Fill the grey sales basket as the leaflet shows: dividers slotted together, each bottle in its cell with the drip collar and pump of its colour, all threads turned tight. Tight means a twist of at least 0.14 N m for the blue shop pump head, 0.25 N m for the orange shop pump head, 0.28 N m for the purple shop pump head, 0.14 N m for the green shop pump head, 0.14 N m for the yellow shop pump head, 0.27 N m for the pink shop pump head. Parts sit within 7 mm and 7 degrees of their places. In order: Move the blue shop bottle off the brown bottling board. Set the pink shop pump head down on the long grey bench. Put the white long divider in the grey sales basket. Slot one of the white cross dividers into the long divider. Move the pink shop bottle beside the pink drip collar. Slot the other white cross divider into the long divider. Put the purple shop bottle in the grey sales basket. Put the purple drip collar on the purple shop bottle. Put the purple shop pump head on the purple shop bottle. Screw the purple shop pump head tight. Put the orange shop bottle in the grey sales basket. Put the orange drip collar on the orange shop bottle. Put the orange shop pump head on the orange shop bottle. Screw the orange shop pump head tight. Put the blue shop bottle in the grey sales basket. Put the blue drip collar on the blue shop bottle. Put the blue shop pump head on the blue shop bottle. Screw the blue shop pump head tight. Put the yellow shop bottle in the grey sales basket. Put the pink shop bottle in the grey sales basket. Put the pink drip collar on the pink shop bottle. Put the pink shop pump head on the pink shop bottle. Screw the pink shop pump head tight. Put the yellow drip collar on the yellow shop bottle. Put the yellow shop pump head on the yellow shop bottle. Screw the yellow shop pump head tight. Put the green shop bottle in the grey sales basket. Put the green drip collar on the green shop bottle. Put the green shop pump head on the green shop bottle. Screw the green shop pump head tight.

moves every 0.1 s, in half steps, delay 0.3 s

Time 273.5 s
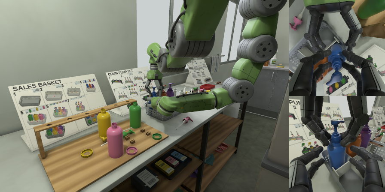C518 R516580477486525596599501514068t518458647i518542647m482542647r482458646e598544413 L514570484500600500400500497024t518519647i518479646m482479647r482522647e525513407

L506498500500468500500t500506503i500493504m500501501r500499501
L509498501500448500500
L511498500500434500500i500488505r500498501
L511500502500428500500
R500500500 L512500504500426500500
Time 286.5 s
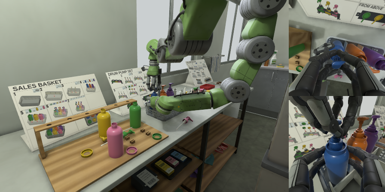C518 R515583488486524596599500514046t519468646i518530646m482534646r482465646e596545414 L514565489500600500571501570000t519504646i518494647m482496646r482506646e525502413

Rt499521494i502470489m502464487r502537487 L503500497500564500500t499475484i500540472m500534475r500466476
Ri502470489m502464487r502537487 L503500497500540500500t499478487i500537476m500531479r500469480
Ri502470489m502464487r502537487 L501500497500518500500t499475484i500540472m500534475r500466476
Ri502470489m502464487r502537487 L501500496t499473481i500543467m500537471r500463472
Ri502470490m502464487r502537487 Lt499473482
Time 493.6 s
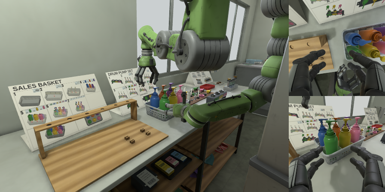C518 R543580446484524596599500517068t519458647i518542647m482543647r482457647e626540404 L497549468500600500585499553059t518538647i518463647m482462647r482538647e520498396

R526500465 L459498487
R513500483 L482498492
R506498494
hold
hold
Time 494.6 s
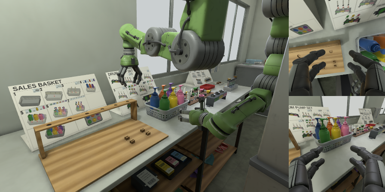C518 R555580432484524596599500516068t519458647i518542647m482542647r482458647e628539407 L479548464500600500585500553059t518538647i518462647m482462647r482538647e513496396

R502500499
hold
L502498499
hold
hold
hold
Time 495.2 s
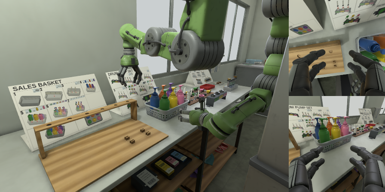C518 R555581432484524596599500516068t519458647i518542647m482542647r482458647e628539407 L479548464500600500585500553059t518538647i518462647m482462647r482538647e514496396

hold
hold
hold
hold
hold
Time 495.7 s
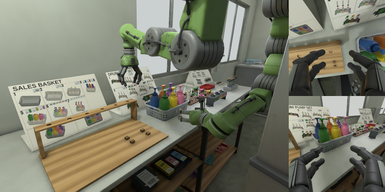C518 R555581432484524596599500516068t519458647i518542647m482542647r482458647e628539407 L479548464500600500585500553059t518538647i518462647m482462647r482538647e514496396

done
